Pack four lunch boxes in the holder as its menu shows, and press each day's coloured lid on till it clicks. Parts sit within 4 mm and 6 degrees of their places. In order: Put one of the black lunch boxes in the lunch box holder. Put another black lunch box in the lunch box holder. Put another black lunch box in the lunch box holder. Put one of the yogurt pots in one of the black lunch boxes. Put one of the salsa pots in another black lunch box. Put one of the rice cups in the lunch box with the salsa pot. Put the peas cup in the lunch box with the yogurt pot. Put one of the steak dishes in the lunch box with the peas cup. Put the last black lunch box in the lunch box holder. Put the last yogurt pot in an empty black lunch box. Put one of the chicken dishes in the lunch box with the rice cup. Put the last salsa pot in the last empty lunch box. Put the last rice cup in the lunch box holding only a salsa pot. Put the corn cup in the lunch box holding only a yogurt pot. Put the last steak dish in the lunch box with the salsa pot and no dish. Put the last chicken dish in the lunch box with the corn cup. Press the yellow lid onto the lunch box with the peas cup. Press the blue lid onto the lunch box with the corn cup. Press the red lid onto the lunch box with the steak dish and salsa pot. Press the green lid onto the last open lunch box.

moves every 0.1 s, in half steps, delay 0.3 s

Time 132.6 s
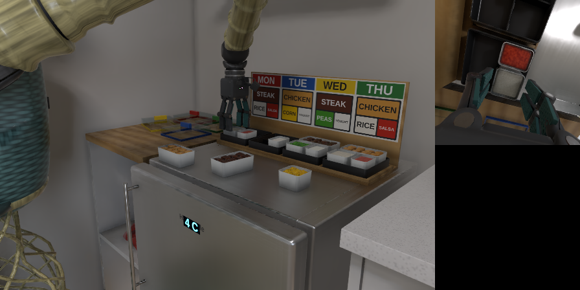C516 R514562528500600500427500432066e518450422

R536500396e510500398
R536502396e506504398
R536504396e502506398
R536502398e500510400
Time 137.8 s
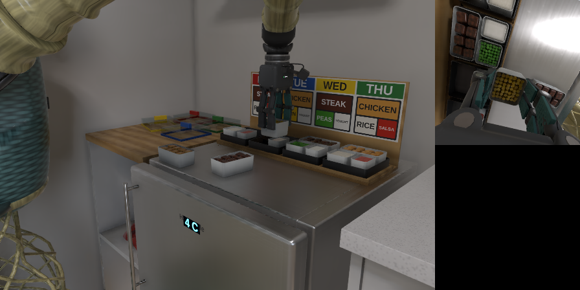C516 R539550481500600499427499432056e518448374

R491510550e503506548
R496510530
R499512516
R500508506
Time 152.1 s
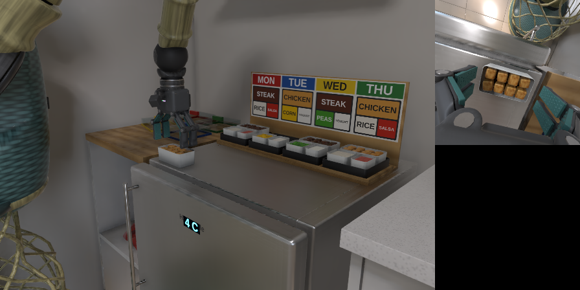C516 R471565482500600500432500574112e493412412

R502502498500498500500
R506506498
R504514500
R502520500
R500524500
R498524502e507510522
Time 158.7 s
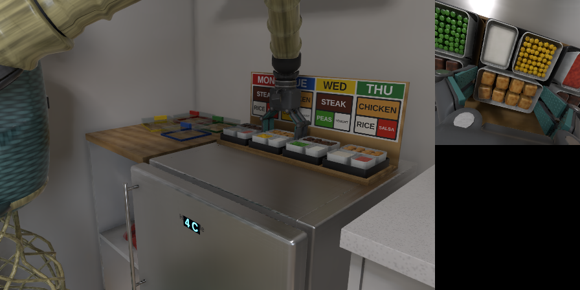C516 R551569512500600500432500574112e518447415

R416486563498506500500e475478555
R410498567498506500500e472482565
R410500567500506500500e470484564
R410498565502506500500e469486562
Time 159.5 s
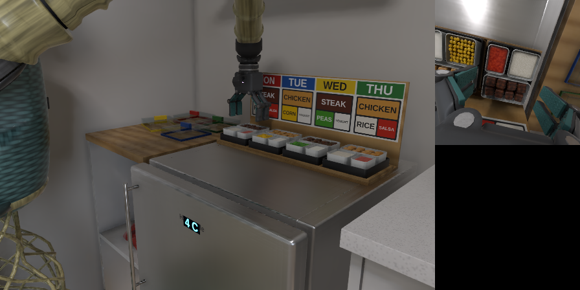C516 R523559534501600500438500578112e507437433

R410496565500506500500e458492564
R410496565502506500500e456494566
R410498567502508502500e454498564
R410498567500508502500e450500565
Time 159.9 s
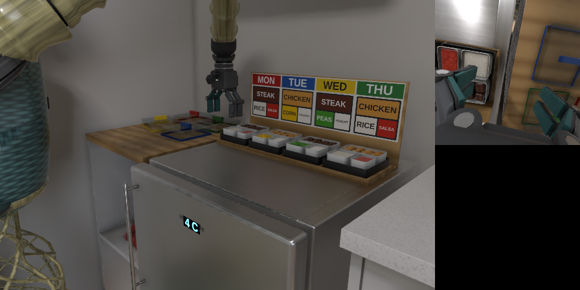C516 R504558548500600499442501582112e499434447

R412498565500506500500e450502565
R410498565502506500500e448504563
R410500565502506500500e449508561
R410502565500506500500e445512561
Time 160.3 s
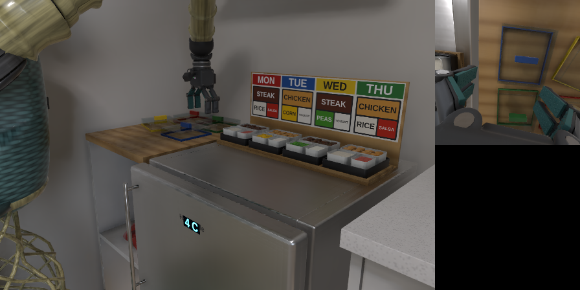C516 R485558562500600499447500585112e489434462

R412502565500506500500e445514559
R414502561502506500500e445514557
R423502556502506500500e449514549
R437502545
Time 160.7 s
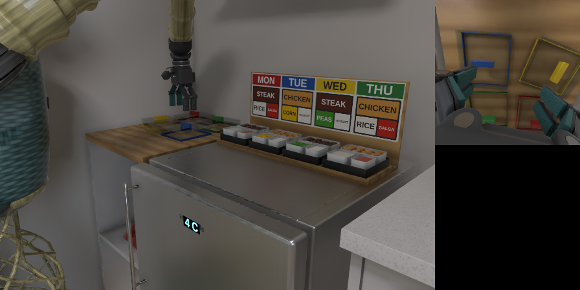C516 R466558577500600499451501587112e477435476

R452504535500504502500
R469502524
R481502515502502500500
R492500506
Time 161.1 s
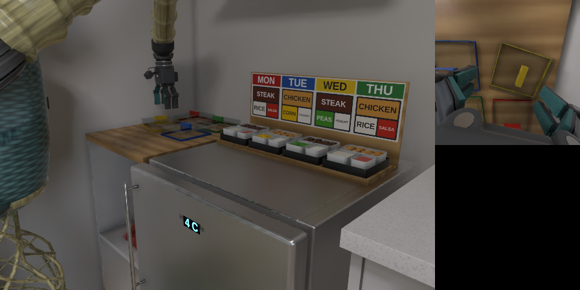C516 R449559589500600499454501589112e466439487

R496500502
hold
hold
hold
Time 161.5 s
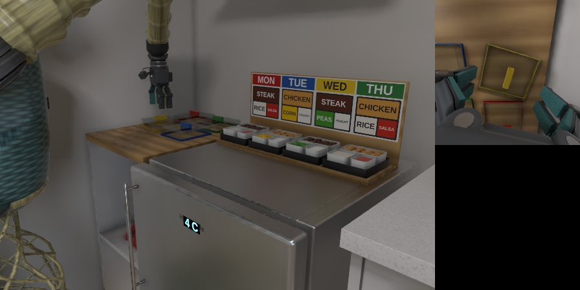C516 R444559593500600500456500590112e462440491

R496502498500500500460
R492506496500498500460
R494516498500498500460e512514503
R498524500500500500460e522526505
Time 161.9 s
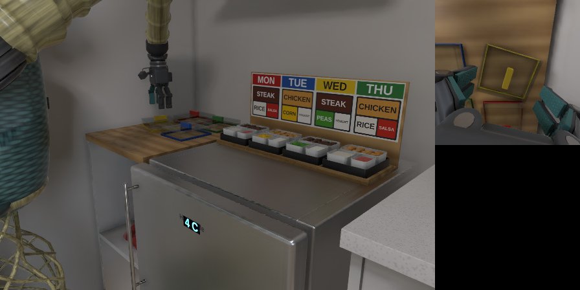C516 R444559593500600500456500590112e462440491

R502528500500500500460e524530505
R502528500e518526505
R500522498
R500512500
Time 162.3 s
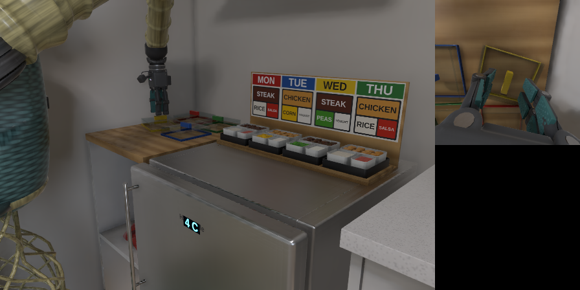C516 R443563593500600500455500590052e464442491

R500506500
hold
hold
hold
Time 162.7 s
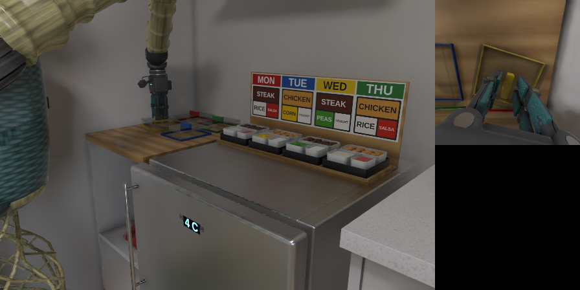C516 R443567593500600500455500589032e466446492

R498498500500500500468
hold
R500500500
hold
hold
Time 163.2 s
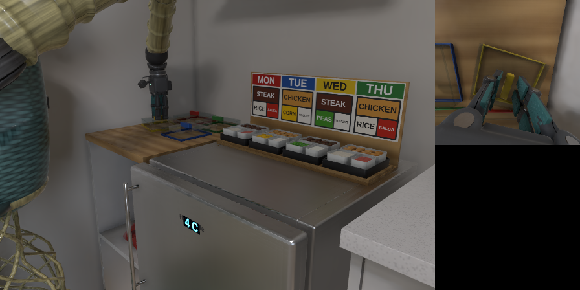C516 R443567593500600500455500589031e466446492

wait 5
R500502498
hold
hold
hold
R500490500
R500474500
R502456498
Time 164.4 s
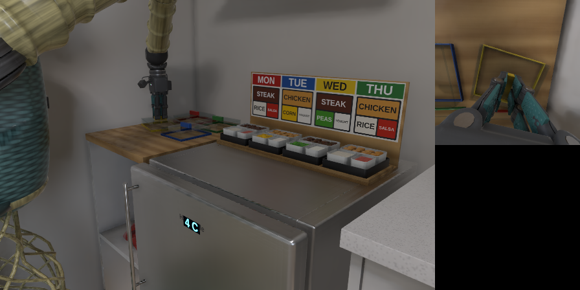C516 R443567592500600500455500589013e466446492

R506444494500498500500e505472478
R521438481500490500500e522470465
R538442464498482500500e539470452
R561454445500474500500e556472437
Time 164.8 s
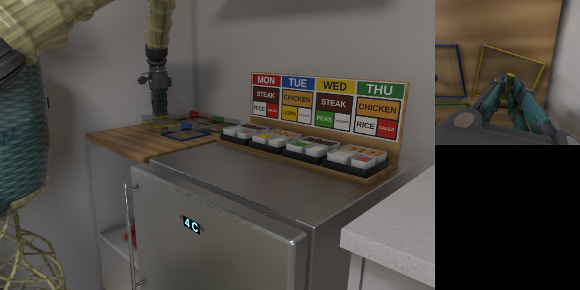C516 R444562592500600500455500589013e466443491

R572472432500468502500e566480430
R576490424498466500500e570488428
R576496424498466500500e568494428
R576500422498464500500e566498424
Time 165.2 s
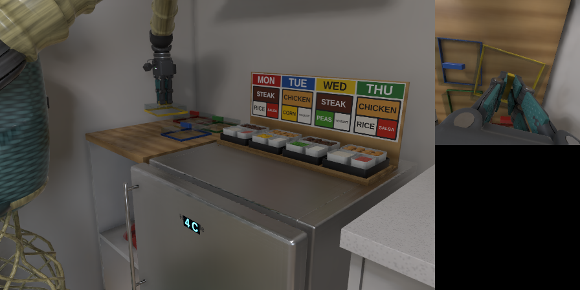C516 R450551587500600500447500585013e473436480

R577498420498464500500e564500421
R577496420498464500500e561500419
R574496422498464500500e557504417
R574498422500464500500e555508415
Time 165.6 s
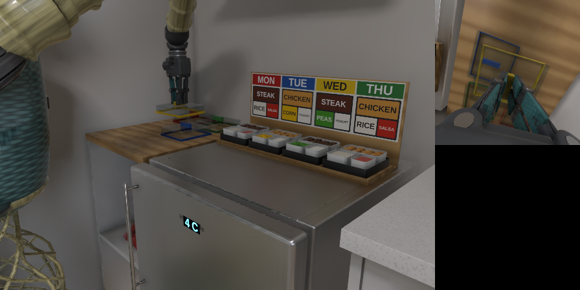C516 R468549569500600500425500566013e488435464

R572498422500466500500e551508413
R572496422498466500500e547510414
R574498422498466498500e545514414
R576500424498466498500e541516412
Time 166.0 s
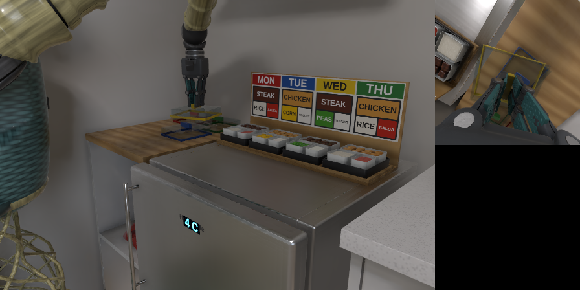C516 R484548551500600500410500543013e501435445

R576502424498464500500e537520412
R578500424498464500500e535522412
R576500426500466500500e531522414
R578500428500466500500e527524413
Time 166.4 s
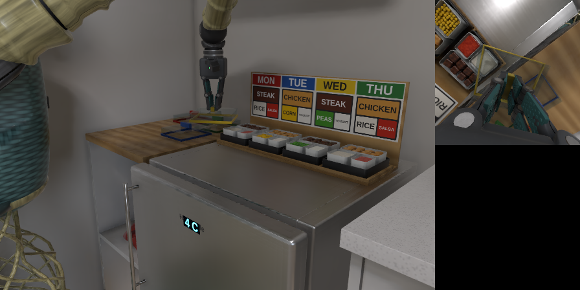C516 R500548534500600500402500519013e511438426

R580502428498466498500e522526419
R582502430498464498500e518526425
R584502433500464500500e516528429
R586502437500466500500e514530433
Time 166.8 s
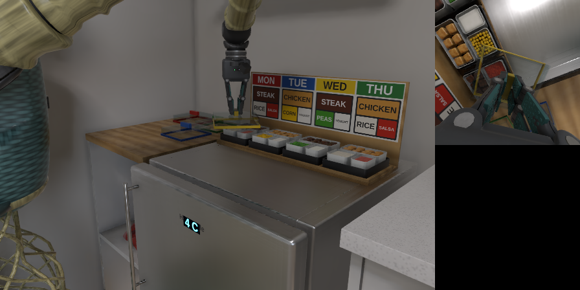C516 R517548518499600500400499492013e517444406

R588504437498466500500e513532439
R589504441498466498500e511530447
R589504445500466498500e509528452
R585504451500468498500e508530460
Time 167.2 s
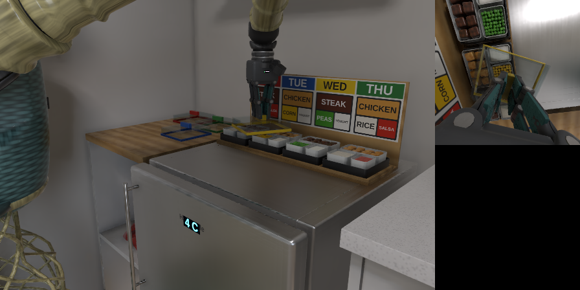C516 R533549505500600500405500469013e521450390

R581506456500472498500
R566508468500478500500
R549508477498482500500
R531508486498488498500
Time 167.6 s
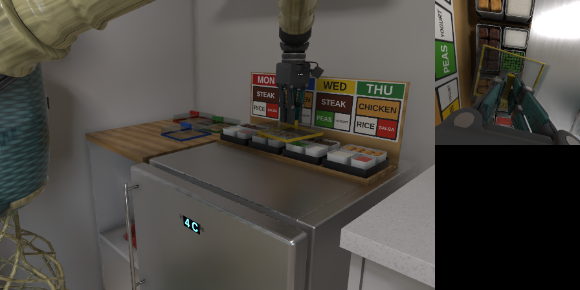C516 R552550492500600500416500446013e523457379

R516508493500494498500
R506506498
R502502500
hold
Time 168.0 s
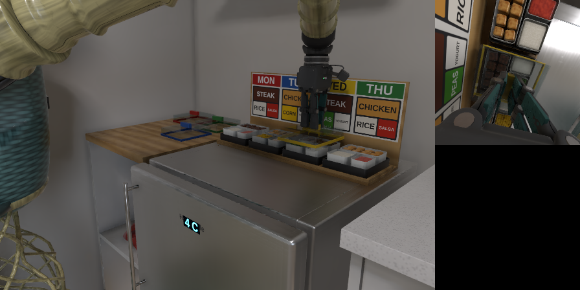C516 R566552484500600500426499433013e524460377

R500498500
hold
hold
hold
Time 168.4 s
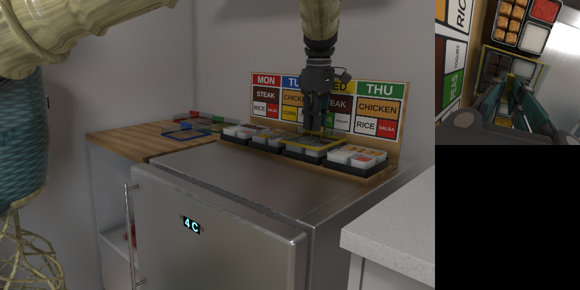C516 R567553484500600500426500432013e524461377

hold
R498498502
R498496502
R498496502500498500500
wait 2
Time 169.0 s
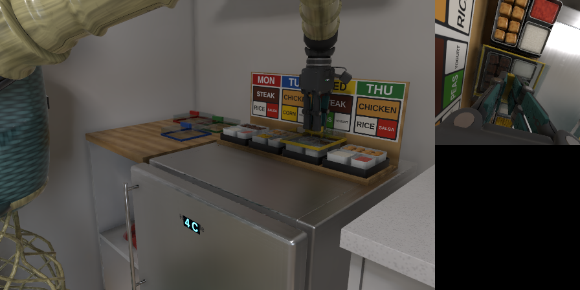C516 R567553484500600500426500432013e524461377

hold
R498506502
R498512502
R500516502e504512500
R500516500
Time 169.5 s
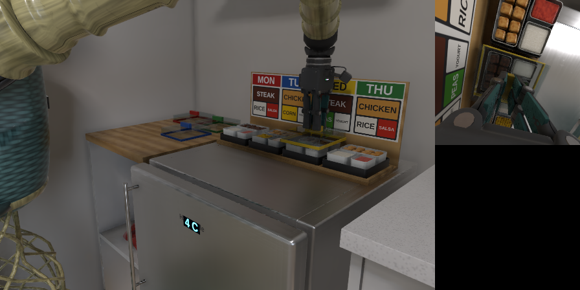C516 R567553484500600500427500432013e524461377

R498514494502500500500
R498508492504500500500
R498504494506500500500
R498506498506500500500
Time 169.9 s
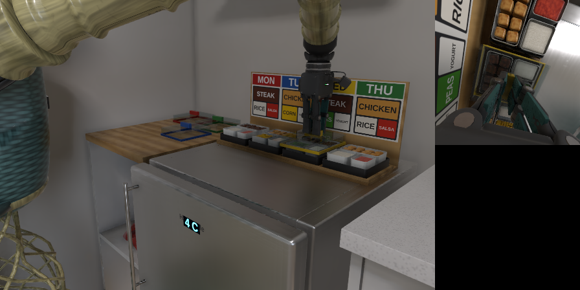C516 R567556484500600500427500432013e525463377

R498506504
R500504508
R499506510496500500500
R498512508492500500500
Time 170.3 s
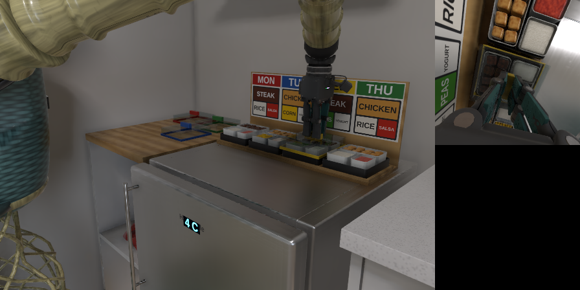C516 R567558483500600504427503432013e525464374

R498520506
R498528502
R498532500
R498534500
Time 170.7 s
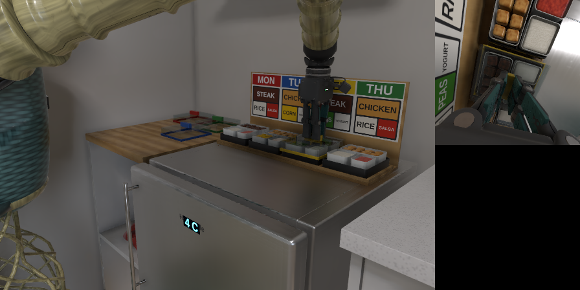C516 R567559484500600500427500432013e525464377

hold
hold
hold
R498520500e504512500
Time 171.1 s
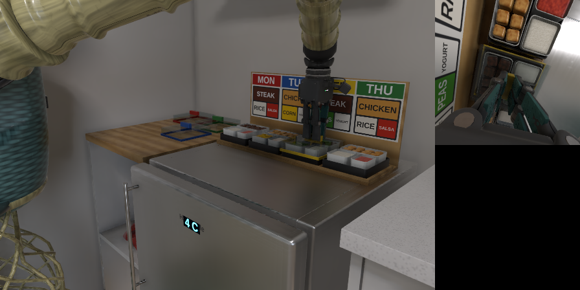C516 R567560484500600501427501432013e525464378

R498506500e502506498
R498496502e500500500
R496488502
R496486502
R498488502
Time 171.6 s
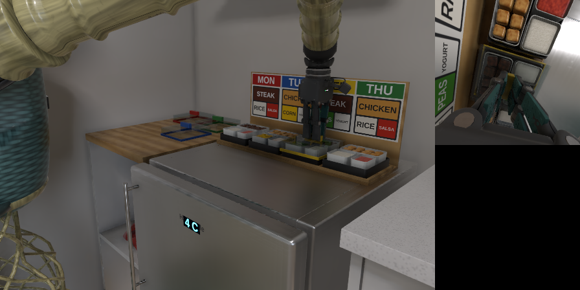C516 R567560484500600501427501432013e525464377

hold
hold
R498500500
R498502500
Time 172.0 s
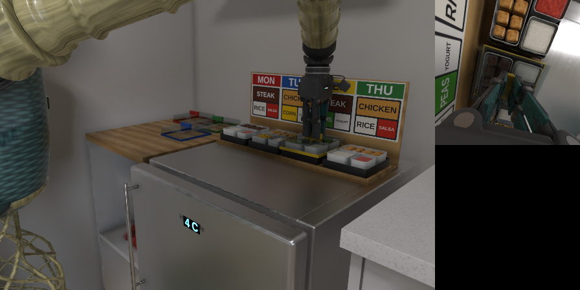C516 R567558484500600500427500432013e525463377

R498506500
R500506500
hold
hold
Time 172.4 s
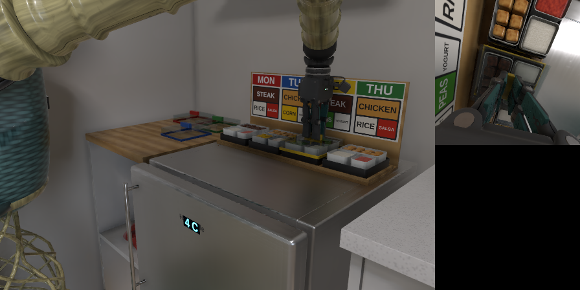C516 R567559484500600500427500432013e525464377

hold
hold
R498500502498500500519
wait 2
R500500500
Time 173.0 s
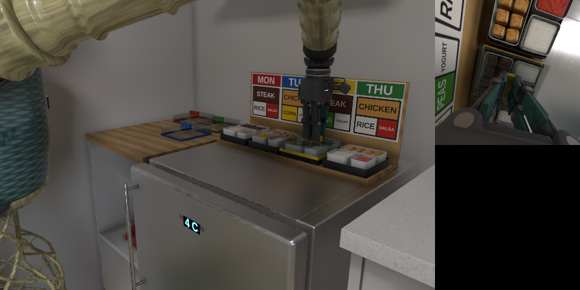C516 R567560484500600501427500432013e525464377

hold
hold
hold
R498480500
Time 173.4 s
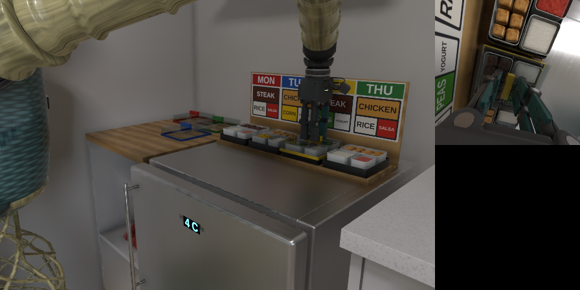C516 R567560484500600500427500432032e525464378

R496460504
R475446519
R452450535e493476514
R431468552e496480528
R418494564e498482544
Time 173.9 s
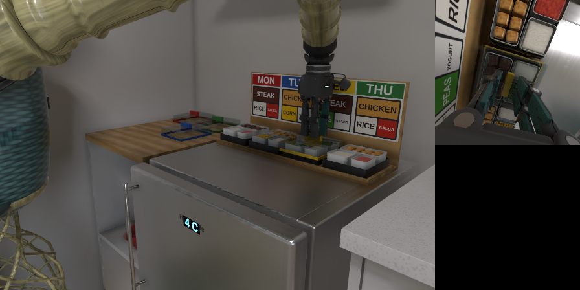C516 R567556484500600500427500432032e525462377

R412506569e497482554
R412508569e497486556
R410506567e495484560
R410508567e495486562
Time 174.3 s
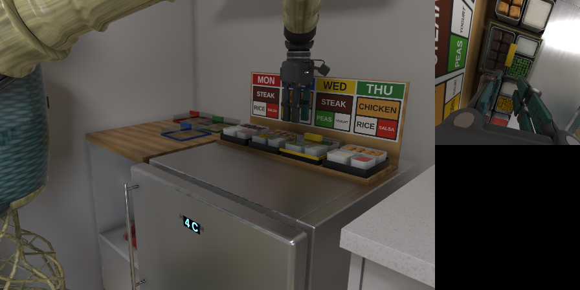C516 R553549495500600500427500432032e523457383

R412508567e492488564
R412508567e490488568
R412508567e488490569
R412506567e488492573
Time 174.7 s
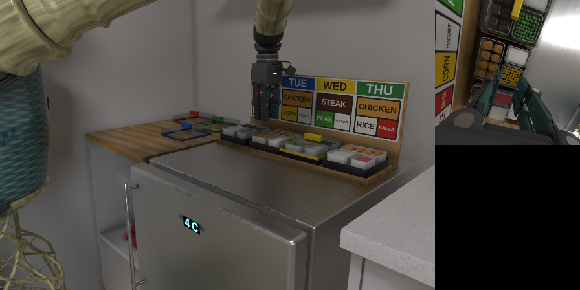C516 R535551509500600500427500432032e523453396

R412508567e484492577
R412508567e482492577
R412510567e480496577
R412510567e476498579
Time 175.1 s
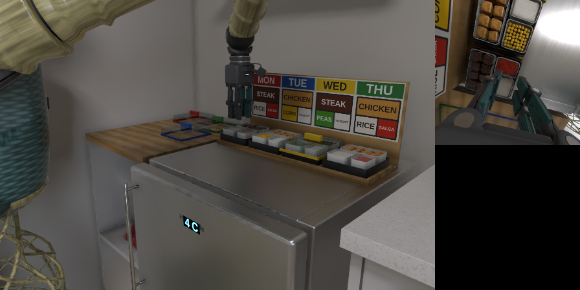C516 R518552522500600499427500432032e520451412

R412512567e474500581
R412512565e470500580
R418512562e470502574
R425512558e470506568
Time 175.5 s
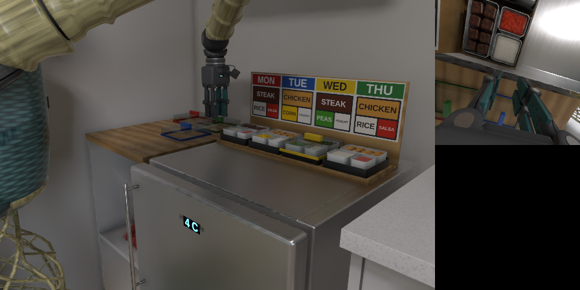C516 R497555539500600499427500432032e516450429

R437510549e475506557
R452508535
R471506522
R483504513
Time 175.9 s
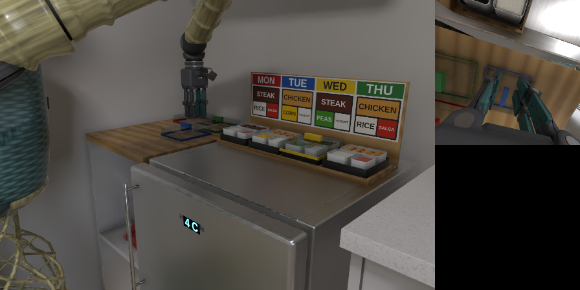C516 R480557552500600499427500432032e509450447

R490502507
hold
hold
R500500500
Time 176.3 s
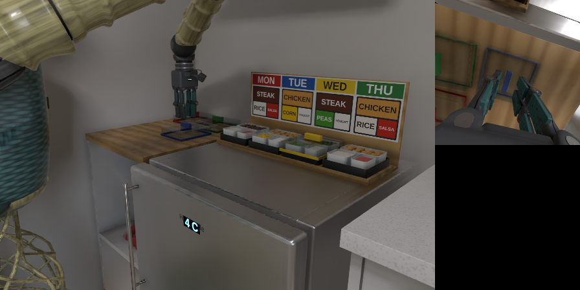C516 R472559558500600499427500432032e505451454

hold
hold
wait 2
R500500498
hold
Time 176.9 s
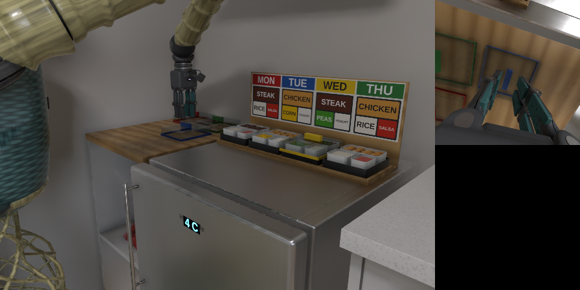C516 R472559559500600500427500432032e505451454

hold
R500500500
hold
R500502500
R502508502
R502516504
R502528502e506518506
R500534500e506522508
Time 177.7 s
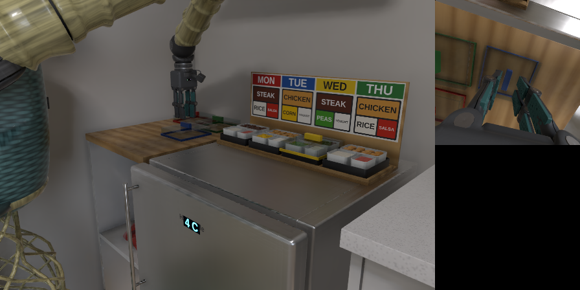C516 R472559558500600500427500432032e505451454

R500530500
R500518500
R500508500
hold
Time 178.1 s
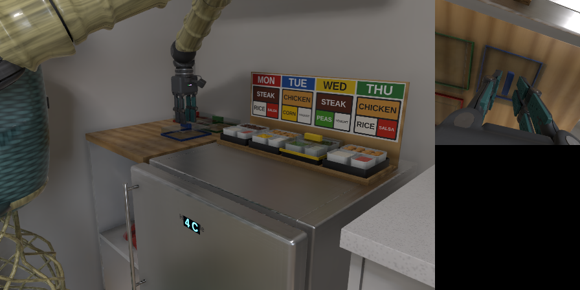C516 R472565559500600500427500432032e506454456

hold
R498500500500500500468
hold
hold
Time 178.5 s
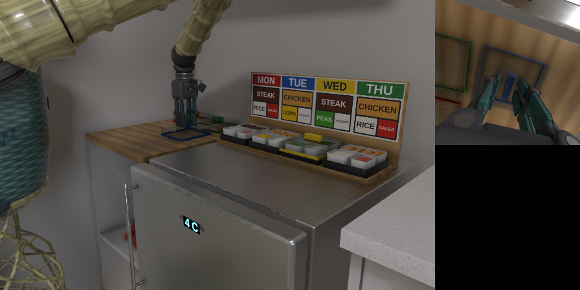C516 R472567559500600500427500432032e506455457

hold
hold
hold
R512482493
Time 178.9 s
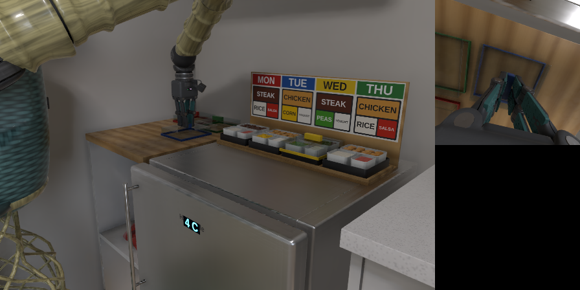C516 R472567559500600500427500432013e506455457

R527460481
R544438468e519472443
R558430457e524472429
R573438450e526476419
R581450444e527482417
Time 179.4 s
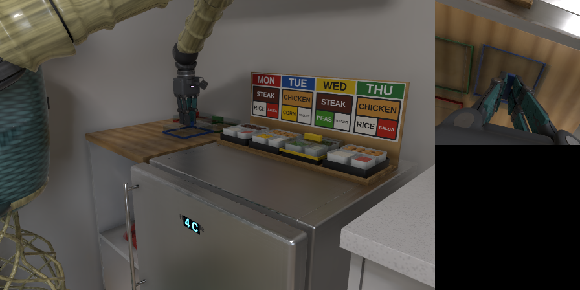C516 R475564557500600500427500432013e507453453

R585468441e528492419
R592480437e528500419
R592490437e526506421
R592492437e522506423
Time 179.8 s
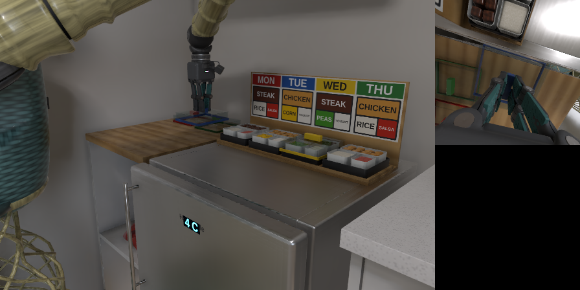C516 R490550546500600500427500432013e512448437

R592496437e520508427
R592498437e520512429
R592500437e518516431
R592502437e516518435
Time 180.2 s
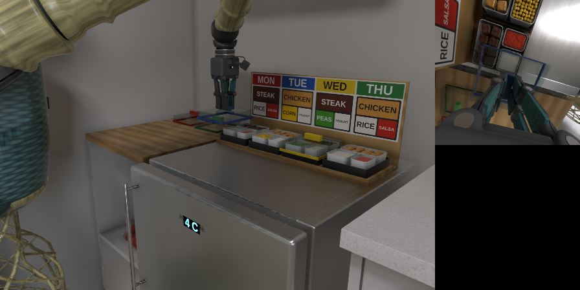C516 R507548534500600500427500432013e518449419

R588504439e511516441
R577504446e509514448
R562504457e506512460
R550506467e506510470
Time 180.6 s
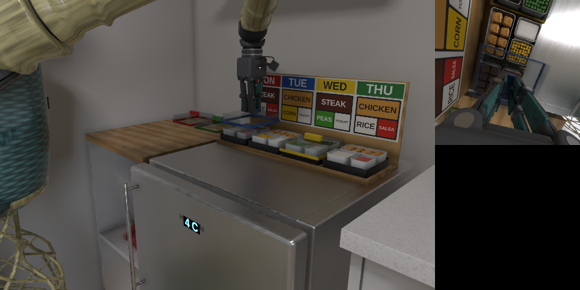C516 R529548518500600500427500432013e522453404

R531510478
R515512491
R504508498
R500502500
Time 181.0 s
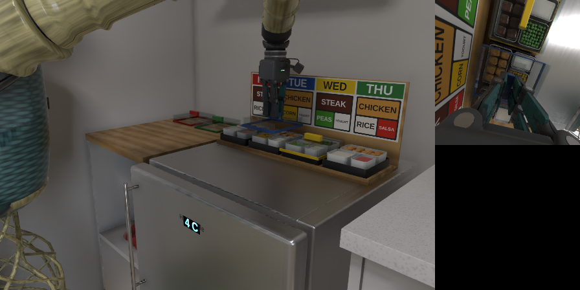C516 R544549508500600500427500432013e523456395

R500500500
hold
hold
hold
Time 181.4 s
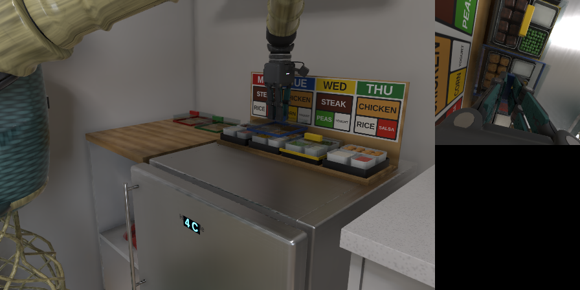C516 R546551507500600500427500432013e524456394

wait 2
R498506502
R496514502
R496526502
R498534502
